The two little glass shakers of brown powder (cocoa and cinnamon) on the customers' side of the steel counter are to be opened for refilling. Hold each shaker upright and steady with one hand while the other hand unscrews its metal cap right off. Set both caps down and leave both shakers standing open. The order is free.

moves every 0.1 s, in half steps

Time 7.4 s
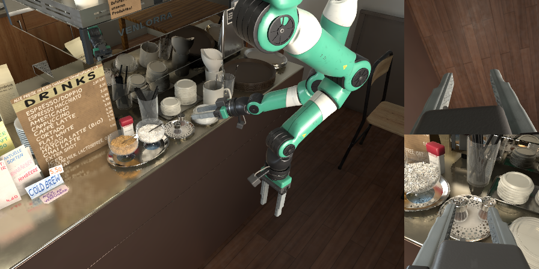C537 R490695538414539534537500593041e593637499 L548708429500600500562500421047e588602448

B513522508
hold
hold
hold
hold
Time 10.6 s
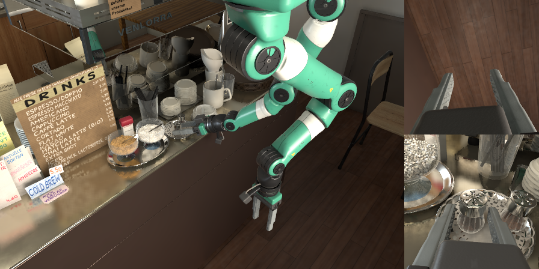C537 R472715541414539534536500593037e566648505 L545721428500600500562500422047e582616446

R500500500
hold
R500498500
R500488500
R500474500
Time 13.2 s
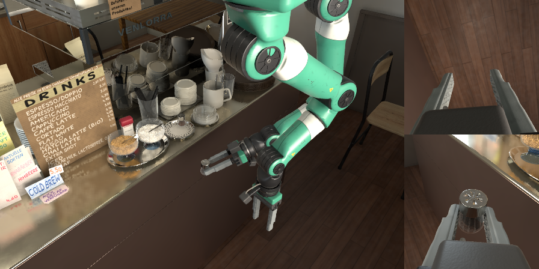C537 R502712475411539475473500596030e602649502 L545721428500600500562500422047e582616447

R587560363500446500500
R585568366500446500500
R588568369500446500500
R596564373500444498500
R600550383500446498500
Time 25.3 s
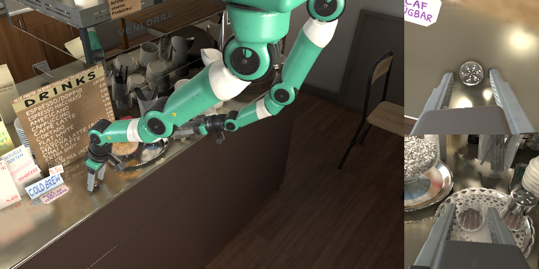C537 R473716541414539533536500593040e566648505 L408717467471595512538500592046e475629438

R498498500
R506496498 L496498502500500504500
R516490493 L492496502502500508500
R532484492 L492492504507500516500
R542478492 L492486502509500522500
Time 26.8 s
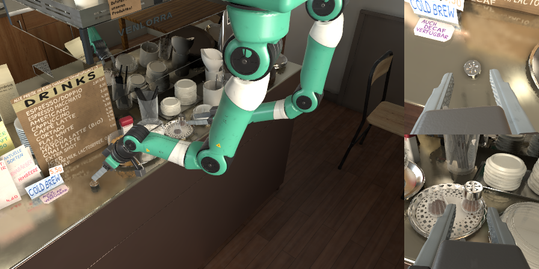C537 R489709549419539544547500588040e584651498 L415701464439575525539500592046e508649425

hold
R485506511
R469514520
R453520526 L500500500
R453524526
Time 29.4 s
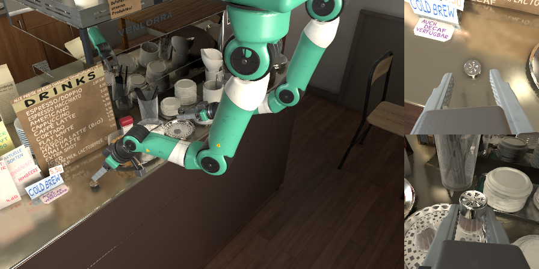C537 R476707556419539544547500588031e571649505 L415701464439575525539500592046e508649425

R519500489 L517506485496506504500
R537498474 L538514468490510508500
R556498451500496500500 L564522449481518513500
R557496435500492500500 L579524442473526515500
R544496410500484502500 L597524435463538520500
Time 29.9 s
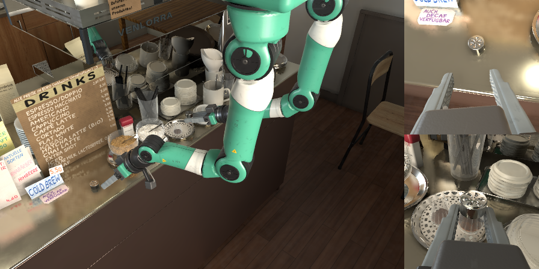C537 R484707549418539542546500589031e581651499 L424704456437574524547512587046e520651420

R528498388500476502500 L613526428453548520500
R508500371500468502500 L625524428443558521500
R493500362500462500500 L627522432435564519500
R493502358500460500500 L627522438433568517500
R501506354500458500500 L625522442431570515500
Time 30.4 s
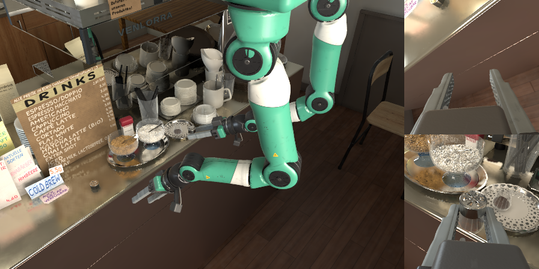C537 R487707519410539520522500598031e593650496 L454710439436574520575554539046e547647411

R519510355500458500500 L624522448432572511500
R531510356500458500500 L622524454432572509500
R545514362500458500500 L622524458434574505500e582452490
R553516365498458500500 L624526458436576501500e578450496
R562524369498458500500 L630526455436576497500e572446490
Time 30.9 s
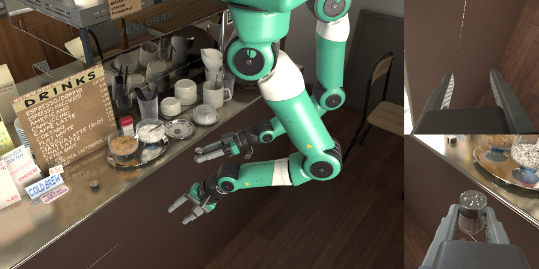C537 R494709492408539494494500600031e601649498 L479715430441579516574561471046e568637407

R566530371500456500500 L636526451437574491500e565444485
R568538372500454500500 L644524449441568483500e567440513
R568544376500454500500 L650522450445558475500
R568552380500454500500 L656520464456544466500
R566558383500452500500 L655518478468530458500
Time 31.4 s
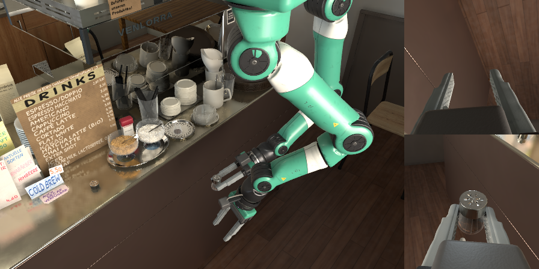C537 R511719463416539461458499591031e600649504 L516720419462592502551523417046e583623414

R568560382500452500500 L644514499482510453500
R574556386500452498500 L627508520492496454500
R583548390500452498500 L604504539500484460500
R589538395500452498500 L582500544506482466500
R587526408500454498500 L556498541509482472500
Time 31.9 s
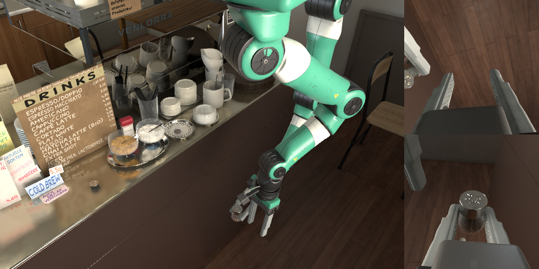C537 R527730439435539435429499570031e586651499 L541722424493600498559502419046e585616439

R586518422500458498500 L538498534507486480500
R575512438500464500500 L519498521505492488500
R566508451500470500500 L508500510
R550504463500478500500
R539502476500484498500
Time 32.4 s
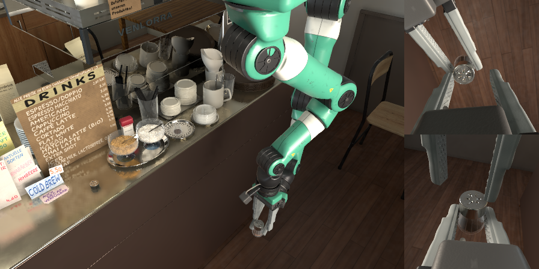C537 R542732427452539421415499552031e582651494 L545721428500600500563500422046e582616446

R523500487
R510500494500496500500
R502500498
hold
hold
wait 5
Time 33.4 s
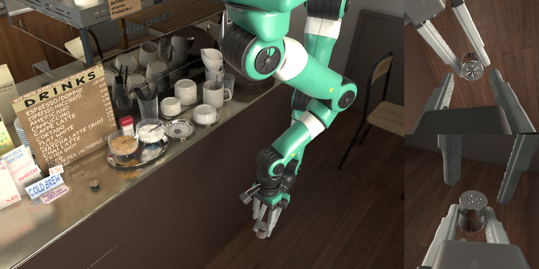C537 R544732426454539420413499550031e582651494 L545721428500600501563500422046e582616446

L502512502
L504524504
R498500500 L504528504
L502522502
L502512500
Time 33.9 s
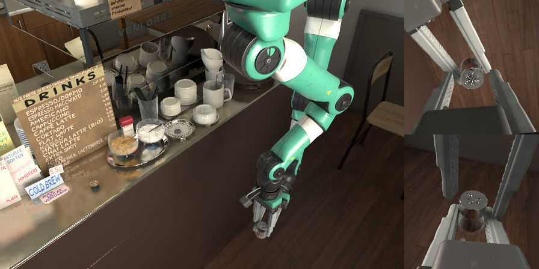C537 R544732426454539420413499550031e582651494 L545726428500600501563500422046e581618446

hold
hold
L500500500
L500500500500500500460
L500500500500500500460
L500500500500500500460
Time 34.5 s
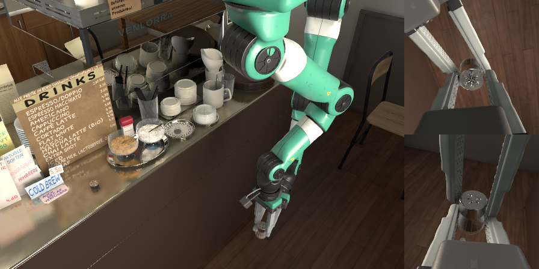C537 R544732426454539420413499550031e582651494 L545726428500600501563500422031e581618445

L500500500500500500469
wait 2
L500500500500496500500
L500500500500490500500
L500500500500480500500
L498500500500470500500
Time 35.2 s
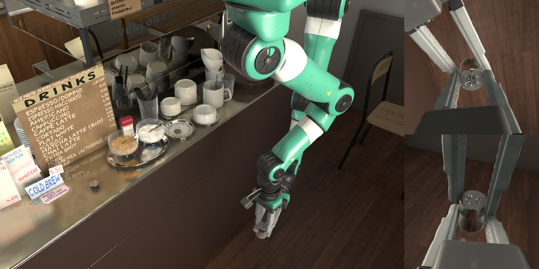C537 R544732426455539420413500549031e582651494 L546726428500600500566500424030e581618445

L498500500500454500500
L498500500500438500500
L498500500500418500500
L498500500500398500500
L498500500498382500500
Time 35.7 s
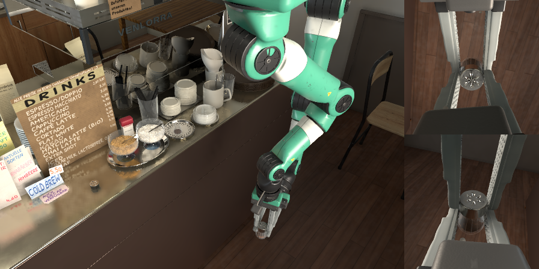C537 R544732426455539420413499549031e582651494 L545726428500600501594500466030e581618445

L500500500498376500500
L500500500498376500500
R500498500500500500500 L502500500500376500500
L502500500500374498500
L502500500500374498500
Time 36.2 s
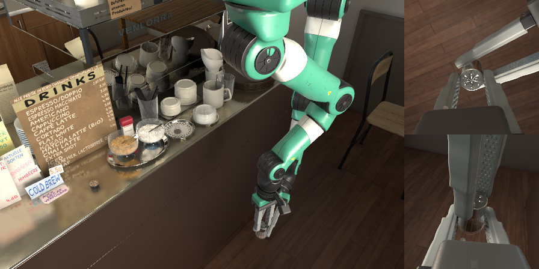C537 R544732426454539420413500549031e583651494 L545726428499600501582500558030e581618445

L502500500500374498500
L502500500500376498500
L502502500500376498500
L502502500500376498500
L502500500500374498500
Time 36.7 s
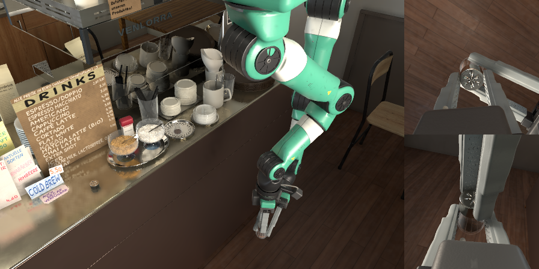C537 R544732426455539420413500549031e583651494 L545726428499600500508500600030e581618446

L502500500500374498500
L502500502502374498500
L502500502502376498500
L502500502502376498500
L502500502502374498500
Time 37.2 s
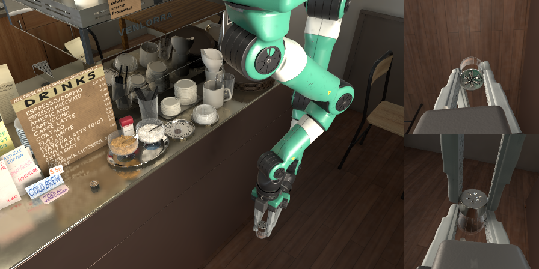C537 R544732426454539420413500550031e583651494 L545726428499600500417500556030e581618446

L502500502502374498500
L502500502502374498500
L500500502502374498500
L500500502502374500500
L500500502502376500500
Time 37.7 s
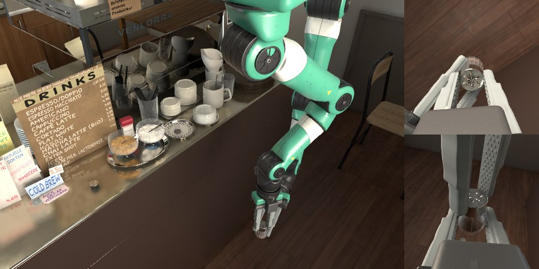C537 R544732426454540420413500550031e583651494 L545725428500600500404500471030e581618446

R500498498 L500500502502376500500
L500500502502376500500
L500500502500374500500
L500500500500374500500
L498500500500374500500
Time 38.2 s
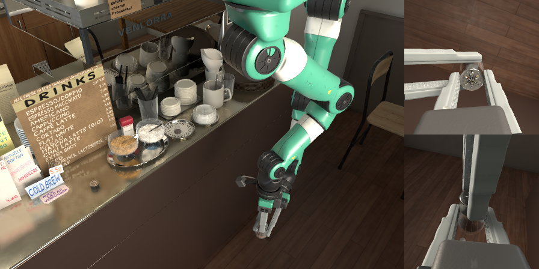C537 R544732426454539420413500550031e583651494 L545725428500600500479500402030e581617446

L500498500502398500500
L498494500500440500500
L500492500
L500492500500496500500
L500496500
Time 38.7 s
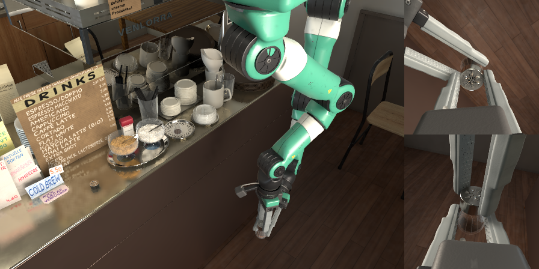C537 R544732426454539420413500550031e583651494 L545724428500600500525500403030e582617446

hold
hold
L500492500
R498500502 L498484498500502500500
R483500511500506500500 L485484489496512506500
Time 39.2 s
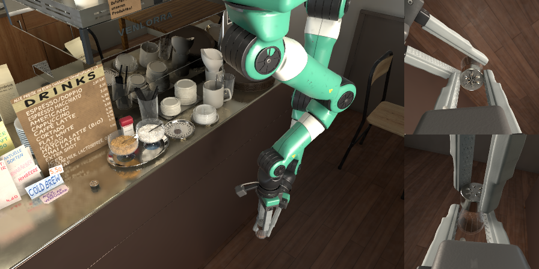C537 R544732426454539420413500550031e583651494 L545723428500600500524500403030e582616446

R465498522500514500500 L469490476495524512500
R444496537500524500500 L448496463489540521500
R432492547500530500500 L432494457487552525500
R419488564500538500500 L412492458483566529500
R412480579500542500500 L396488461482574531500
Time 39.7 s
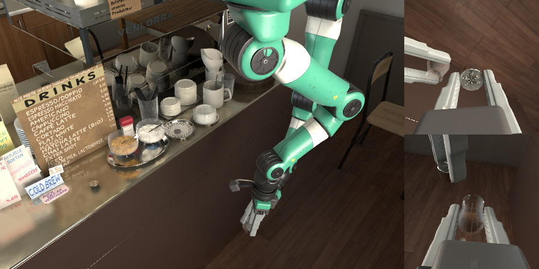C537 R532731434441539429423500564031e584651497 L533721421484599495493494400030e585617437

R411472593500546502500 L384486470478582531500
R413462602500548502500 L379482478476584531500
R419450608500548502500 L377480488471586529500
R425444610500546500500 L376478494469586528500
R429440612500546500500 L376478500465584526500e464544466
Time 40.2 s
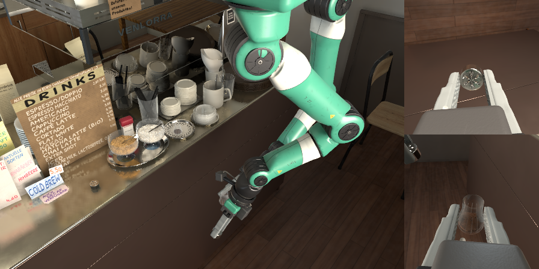C537 R514722456421539453449500586031e596650504 L506717416458591496439469428030e581625425

R432444614500546502500 L374476502461582524500e458546458
R432448616500546502500 L374474502457580522500e450548464
R430456618500546502500 L374472502453580522500e443548479
R428464620500544500500 L374472504449578521500e437550491
R428472624500542502500 L374472506447576519500
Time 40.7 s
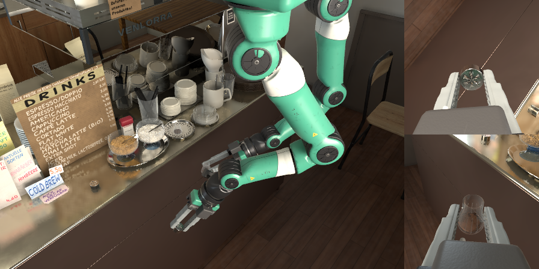C537 R500712478410539480478500598031e602649501 L481712417443582499419443484030e570636418

R432478626500542502500 L374476510445576517500
R436482629500540502500 L375478516445576515500
R447486633500540500500 L375484522443576513500
R457488638500538500500 L375486528442574511500
R473492642500538500500 L374490536442574509500
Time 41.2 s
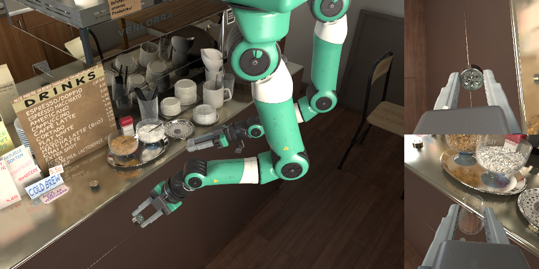C537 R486707509408538510511500599031e594650497 L449707421433574503442445560030e550647417

R489494645500538500500 L374494546444576507500
R503496644500538500500 L373500560444576503500
R513498644500538500500 L373506570446576499500
R511500640500536500500 L376514578452570494500
R499502632500532500500 L380520580457564488500
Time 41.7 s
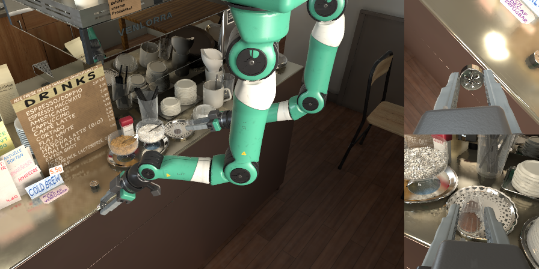C537 R485707536414539533536500593031e587651497 L424707433434575509486475596030e520651418

R473508605 L392528578465554480500
R452514577500512500500 L407534569470546469500
R448526547 L436534551478534463500
R461536528 L462530534482522461500
R479538513 L489522517486512465500
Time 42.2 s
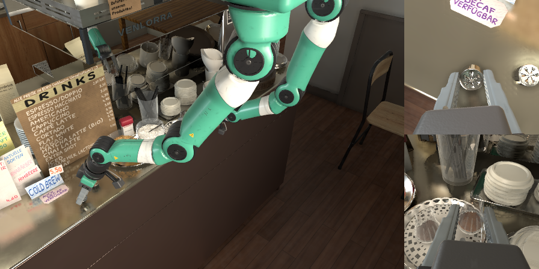C537 R477711555419538544548500588031e570649506 L402714449457590511522499597030e484638428

R490530504 L502514506491506472500
R496518500 L508508500495502482500
hold
L502500498500500498500
L502500500
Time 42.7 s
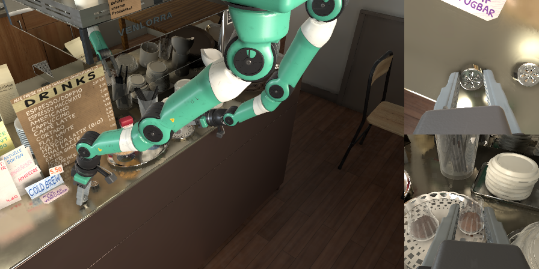C537 R476715556419538544548500588031e564647509 L402716449469595508525500597030e473629431

hold
hold
hold
hold
R500500500500500500510 L500500498500500500516
R500500500500500500509
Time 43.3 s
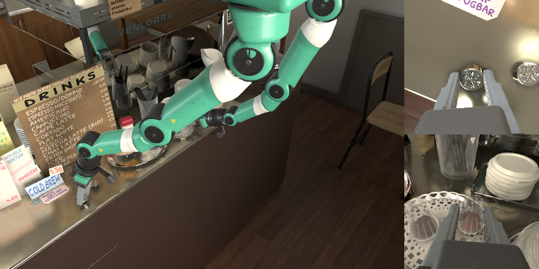C537 R476715556419539544548500588031e564647509 L402716449469595508525500597030e473629431

hold
hold
hold
hold
R504498498 L498500502500500502500
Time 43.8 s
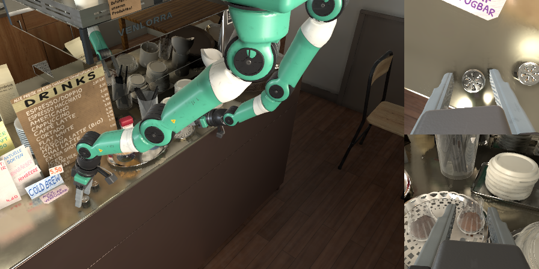C537 R476715556419539544548500588040e564647509 L402716449469595508525500597046e473630431

R514492493 L494498502502500508500
R525486487 L494494502505500516500
R537482480 L496486500507500524500
R545476476 L508476498507500530500
R553470471 L524462493508500536500
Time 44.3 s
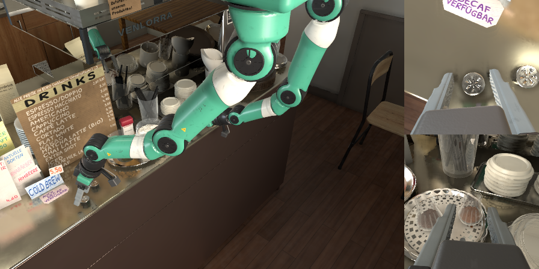C537 R482712553419539544548500588040e574650503 L401714449457590511525499597046e483638428

R557468469500500500510 L547450488510500540511
R559468469 L569438483510500538500
R553470471500500500535 L581436480510500534530
R545474476 L579440480507500526500
R537478480500500500517 L567450483505500520518
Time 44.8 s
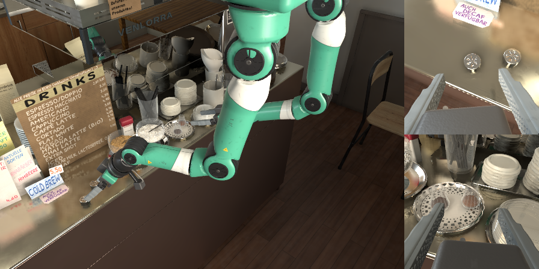C537 R494705546419539544548500588075e591651494 L416701446436575517525499597075e514650420

R527482485 L551462485503500514500
R519488489 L536474490
R510494494 L520488495500500504500
hold
hold
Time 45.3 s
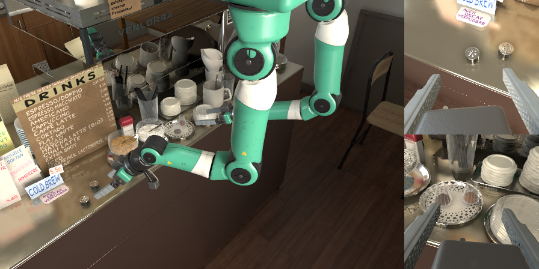C537 R498702544419539544548500588080e596650491 L424696443431570518525500597079e525651418

hold
hold
hold
hold
hold
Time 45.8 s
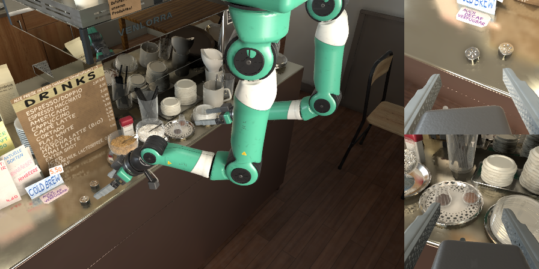C537 R498702544419539544548500588080e596650491 L424696444431570518525500597079e525651418

hold
hold
hold
hold
hold
